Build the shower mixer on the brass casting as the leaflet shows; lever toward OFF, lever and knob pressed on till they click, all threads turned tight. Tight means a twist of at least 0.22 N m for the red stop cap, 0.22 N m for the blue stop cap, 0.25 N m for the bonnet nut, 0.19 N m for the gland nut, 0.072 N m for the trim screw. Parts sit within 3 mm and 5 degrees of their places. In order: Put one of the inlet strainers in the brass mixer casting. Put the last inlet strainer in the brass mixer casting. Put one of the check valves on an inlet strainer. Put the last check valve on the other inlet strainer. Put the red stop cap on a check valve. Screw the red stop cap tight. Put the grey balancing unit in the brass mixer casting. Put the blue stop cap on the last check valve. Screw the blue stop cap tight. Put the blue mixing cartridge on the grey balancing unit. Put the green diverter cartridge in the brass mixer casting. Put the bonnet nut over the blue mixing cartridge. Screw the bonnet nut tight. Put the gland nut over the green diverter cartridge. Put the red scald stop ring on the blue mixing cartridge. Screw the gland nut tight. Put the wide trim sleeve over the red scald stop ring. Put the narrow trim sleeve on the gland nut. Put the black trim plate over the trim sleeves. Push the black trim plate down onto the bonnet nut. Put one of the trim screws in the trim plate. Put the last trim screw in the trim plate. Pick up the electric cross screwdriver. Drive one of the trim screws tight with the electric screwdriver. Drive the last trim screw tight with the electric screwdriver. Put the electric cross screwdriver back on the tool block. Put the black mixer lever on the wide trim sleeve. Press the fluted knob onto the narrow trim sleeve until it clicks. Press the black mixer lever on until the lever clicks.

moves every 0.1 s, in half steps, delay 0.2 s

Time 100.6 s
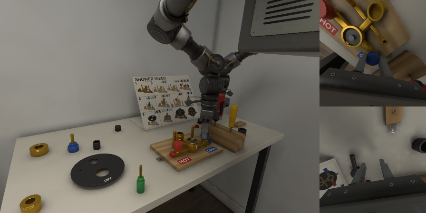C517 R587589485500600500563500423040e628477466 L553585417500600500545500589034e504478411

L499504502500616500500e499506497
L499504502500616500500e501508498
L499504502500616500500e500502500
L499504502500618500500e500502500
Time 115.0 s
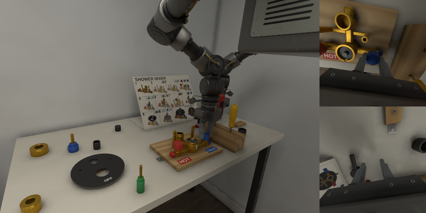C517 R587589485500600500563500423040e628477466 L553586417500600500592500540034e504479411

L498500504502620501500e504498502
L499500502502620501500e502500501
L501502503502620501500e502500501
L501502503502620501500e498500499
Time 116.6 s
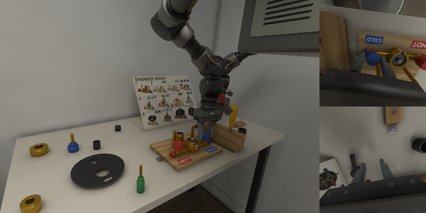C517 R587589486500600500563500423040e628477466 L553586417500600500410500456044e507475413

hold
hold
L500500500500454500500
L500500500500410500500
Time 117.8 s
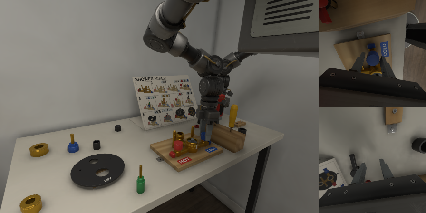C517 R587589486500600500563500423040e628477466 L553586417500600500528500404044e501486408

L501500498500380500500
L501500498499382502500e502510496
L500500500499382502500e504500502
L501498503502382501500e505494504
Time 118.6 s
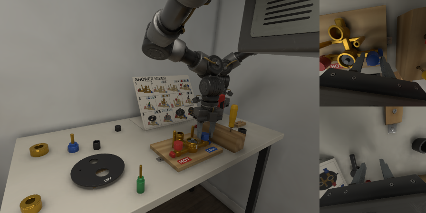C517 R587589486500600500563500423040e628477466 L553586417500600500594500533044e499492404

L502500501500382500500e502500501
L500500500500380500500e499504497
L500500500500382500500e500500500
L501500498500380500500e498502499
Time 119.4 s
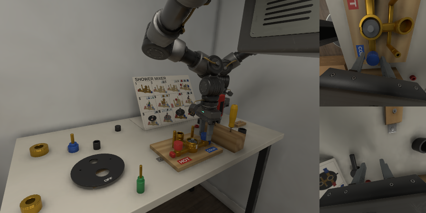C517 R587589486500600500563500423040e628477466 L553586417500600500460500592044e499492405

L501500498500380500500
L502500501500388500500
L500500500500426500500
hold
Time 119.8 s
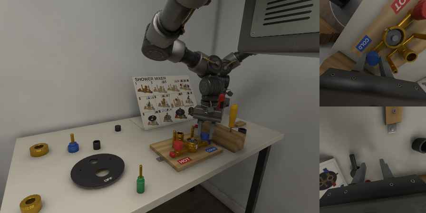C517 R587589485500600500563500423040e628478466 L553586417500600500410500543037e499493404

hold
L502500501501500498492
hold
hold
hold
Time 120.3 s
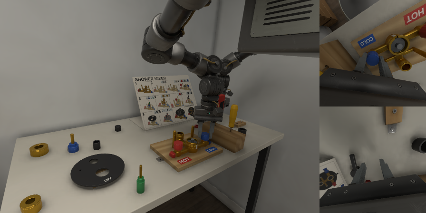C517 R587589485500600500563500423040e628477466 L553586417500600500401500512034e498496402

L502500501500546500500e501482509
L502500501500592500500
L502500501500618500500
L502500501500618500500
L502500501500620500500e510466517
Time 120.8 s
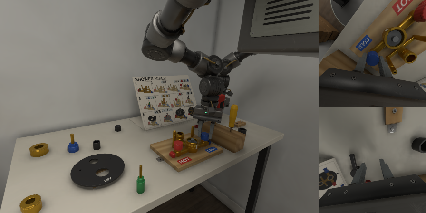C517 R587589485500600500563500423040e628477466 L553586417500600500413500548034e499493404

L502500501500620500500
L503500499500620500500
L503500499500620500500e516466518
L503500499500620500500
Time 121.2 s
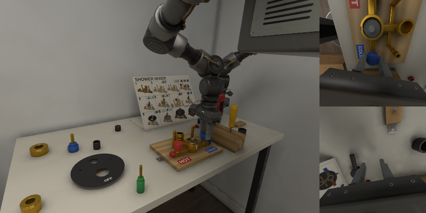C517 R587589485500600500563500423040e628477466 L553586417500600500475500597034e501487407

L503500499500620500500
L503500499500618500500e512484507
L503500499500620500500
L503500499500620500500e506496502
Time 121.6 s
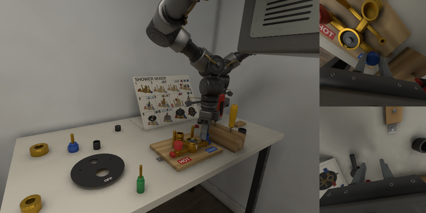C517 R587589485500600500563500423040e628477466 L553586417500600500554500584034e504481410

L501500498500622500500e504500502
L501500498500620500500e498504499
L501500498500618500500e503506499
L501500498500620500500e498500499
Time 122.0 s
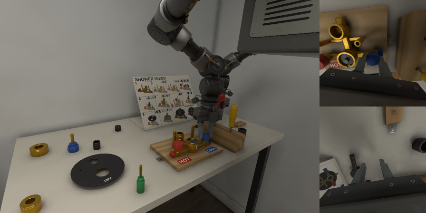C517 R587589485500600500563500423040e628478466 L553586418500600500596500527034e505479411

L501500498500620500500e501506498
L501500498500620500500e500500500
L501500498500618500500e500500500
L501500498502620501500e498502499
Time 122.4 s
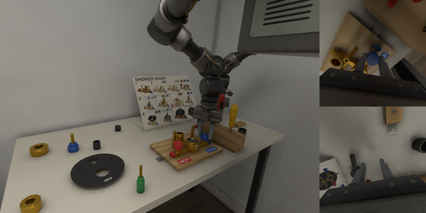C517 R587589486500600500563500423040e628477466 L553586418500600500586500448034e505479411

L501500498502616501500e498502499
L500500500500478500500e502498501
hold
hold
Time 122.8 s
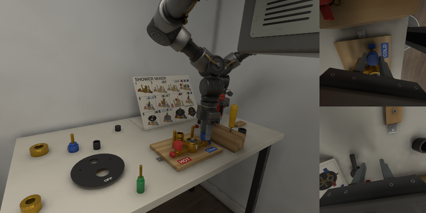C517 R587589486500600500563500423040e628477466 L553586417500600501519500402034e504480411

hold
hold
L498500499500514500500
L498500499500532500500e500502500
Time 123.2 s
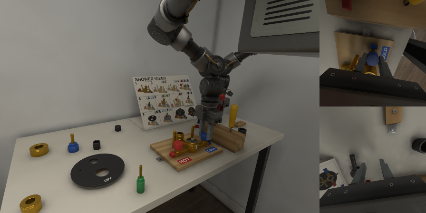C517 R587589486500600500563500423040e628477466 L553586418500600500550500413034e505479411

L498500499499544502500e497510497
L498500499499546502500
L500500500500532500500
L500500500
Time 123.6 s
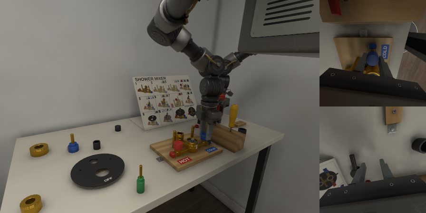C517 R587589485500600500563500423040e628478466 L553586417500600500533500406034e504480411

L500500500500508500500
hold
hold
L500500500500502500510
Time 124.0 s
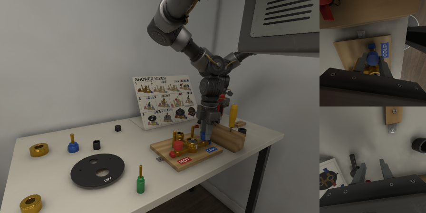C517 R587589486500600500563500423040e628477466 L553586417500600500524500403034e505480411

hold
hold
hold
L501488498
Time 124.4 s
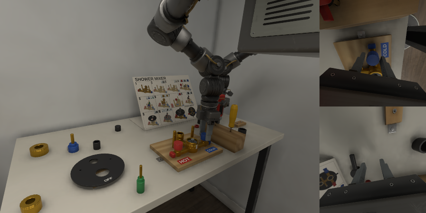C517 R587589485500600500563500423040e628477466 L553586417500600500523500403044e505480411

L501468498
L484444498500494500500
L456430497500480500500
L422434494500464500500
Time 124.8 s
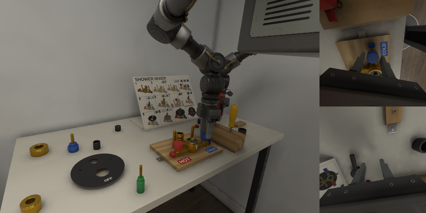C517 R587589486500600500563500423040e628477466 L553582417500600500523500403044e504478411

L397456492500452500500
L384480488500446500500
L379494489500444500500
L381498489498442499500
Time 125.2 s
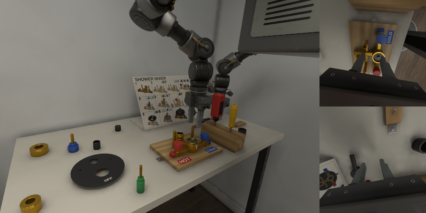C517 R587589486500600500563500423040e628477466 L540572416500600500543500410044e490469408

L381498489500442500500e406488435
L379498489500442500500e412486431
L382500488500444500500e418488427
L381500489500444500500e425488425
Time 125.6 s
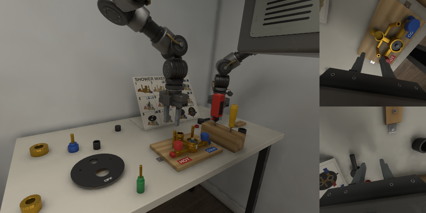C517 R587589486500600500563500423040e628477466 L513571414500600500578500437044e469467396

L379500489500444500500
L381498489500444500500
L378498490500444500500
L381498489499444502500
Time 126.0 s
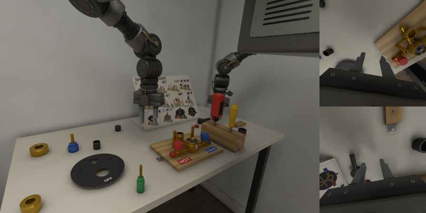C517 R587589485500600500563500423040e628477466 L489571411501600500596499471044e454465381

L381500489499444502500
L379500489500442500500
L381500489500444500500
L379498489500444500500
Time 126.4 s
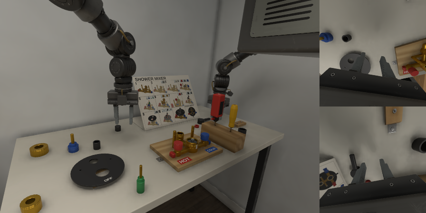C517 R587589485500600500563500423040e628477466 L465571409500600500599500510044e444464367

L381498489501442503500e486498470
L381498489501442503500
L381498489499444502500
L387506490500448500500
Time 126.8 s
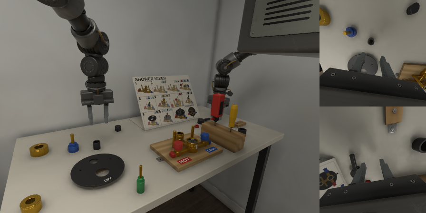C517 R587589485500600500563500423040e628477466 L441570407500600500588500548044e440464358

L402518492500454500500
L431528495500466500500
L466530499
L491524501501496503500
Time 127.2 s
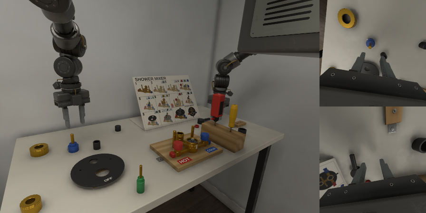C517 R587589485500600500563500423040e628477466 L420572405501600500566499575044e440467358

L502512501501500503500
hold
L501500498
hold
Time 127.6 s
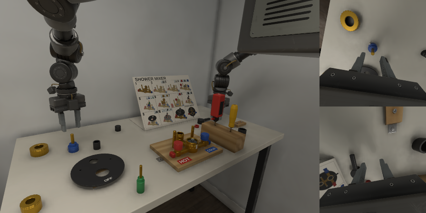C517 R587589486500600500563500423040e628477466 L417576405500600500563500578044e442472360

L500502500
L500514500
L502528501
L500546500
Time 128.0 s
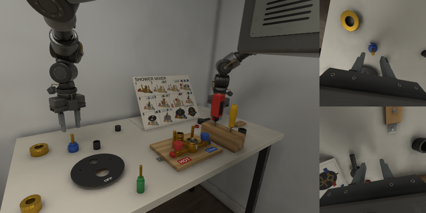C517 R587589485500600500563500423040e628477466 L417577405500600500563500578044e442472360

L499556502
L499558502
L499552502
L500538500
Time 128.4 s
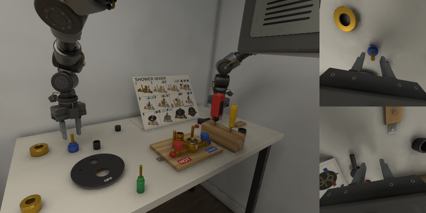C517 R587589485500600500563500423040e628477466 L417586405500600500563500578044e445478363

L501526498
L500512500
hold
hold
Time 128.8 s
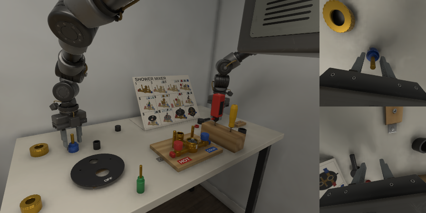C517 R587589486500600500563500423040e628477466 L417593405500600500563500578044e449485366

L500500500500502500479
hold
L500500500500500500500
hold
hold
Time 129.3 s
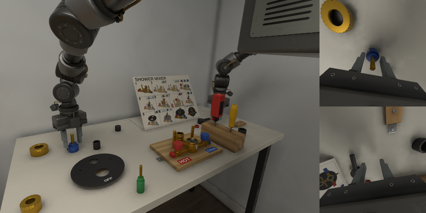C517 R587589486500600500563500423040e628477466 L417594405500600500564500577043e450486367

hold
L500498500500500500494
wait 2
L503480499
L512458498500494500500
L539438499500480500500
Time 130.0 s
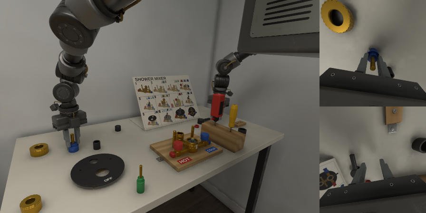C517 R587589485500600500563500423040e628477466 L417594405500600500563500578027e450486367

L572434500500466500500
L597440501500454500500e468454456
L610454500498446499500e482472471
L618470502499444497500e492490484
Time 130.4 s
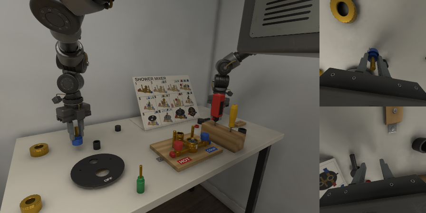C517 R587589486500600500563500423040e628477466 L424584405499600500553500585027e443477359

L620478502501442498500e498502495
L617480501501442498500
L619480500499442497500
L619480500498442499500
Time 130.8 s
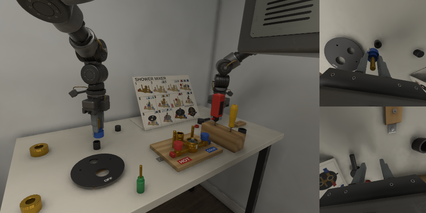C517 R587589486500600500563500423040e628477466 L446576406499600501519500598027e440473355

L619480500498442499500
L618480502500442500500
L618480502501442498500e530502558
L618480502501440498500e537490572
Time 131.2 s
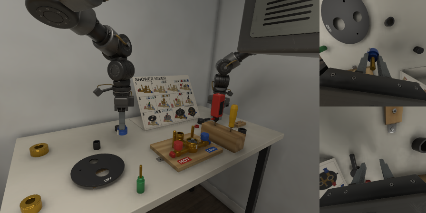C517 R587589485500600500563500423040e628477466 L470572406499600500479500598027e443476359

L618478502498440499500e543478583
L619478500498442499500e554476590
L619478500498442499500e567474595
L618480502500440500500e577470597
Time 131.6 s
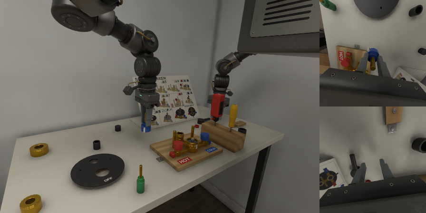C517 R587589485500600500563500423040e628477466 L493568406500600501443499582027e450475372

L618482502500440500500e585478592
L617488501501442498500e596482586
L615500500499442497500e597494575
L593526500498452499500
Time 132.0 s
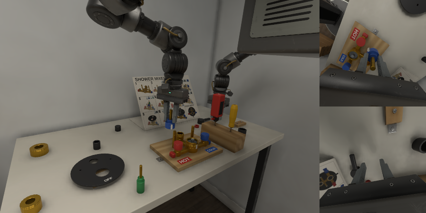C517 R587589486500600500563500423040e628477466 L516565407499600500415499553027e464470391

L570546499500466500500
L535550499500482500500
L512538498
L498520499501498498500
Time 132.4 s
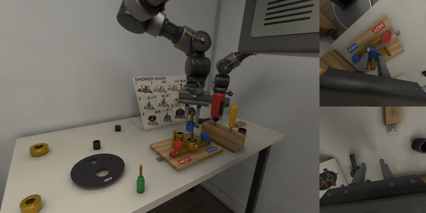C517 R587589486500600500563500423040e628477466 L536569407499600499403499524027e481473403

hold
hold
hold
hold
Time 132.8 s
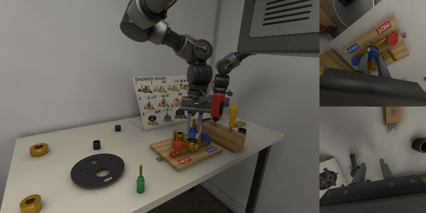C517 R587589485500600500563500423040e628477466 L537574407500600500402500520027e483478402

L500508500
L500516500
L501520498
L500514500
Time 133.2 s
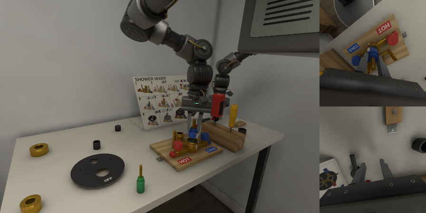C517 R587589486500600500563500423040e628477466 L537574407500600500402500520027e483478402

L500512500
L500512500
L500514500
L500512500
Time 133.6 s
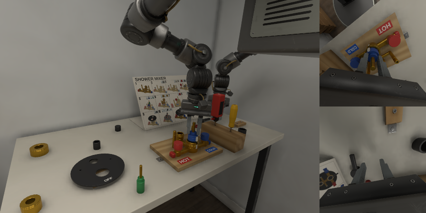C517 R587589486500600500563500423040e628477466 L537577407500600500402500520027e483481402

L500508500
hold
hold
hold
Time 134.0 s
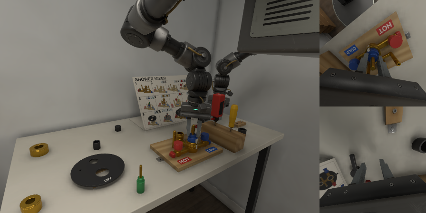C517 R587589486500600500563500423040e628477466 L537580407500600500402500520027e483483401

L500498500500500500510
hold
hold
hold
L500490500
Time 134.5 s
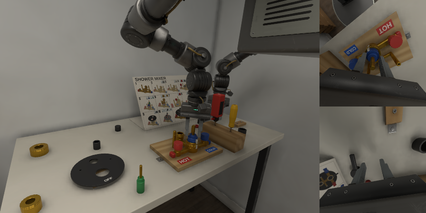C517 R587589486500600500563500423040e628477466 L537580407500600500402500520037e483483401

L500470500
L494442493500506500500e492452510
L484414480500516500500e479426509
L465412459500532500500e461424495
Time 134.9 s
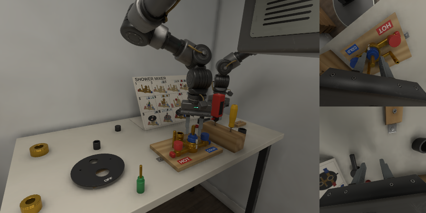C517 R587589486500600500563500423040e628477466 L537576407500600500402500520037e483481402

L444432438500552500500e444444474
L427460420499568502500
L420482410499576502500
L418498410498576499500
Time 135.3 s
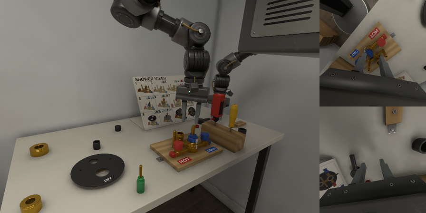C517 R587589486500600500563500423040e628477466 L530561398500600501411500545037e476468401

L421510409498576499500
L420516410500576500500
L422518411499576502500
L422520411499576502503
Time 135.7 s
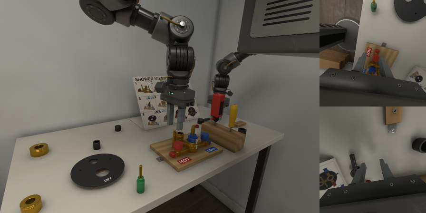C517 R587589486500600500563500423040e628477466 L514561380500600500446500584037e459468387

L422522411500578500500
L426526417500572500500
L437534428500562500500e451512347
L456538449500544500500
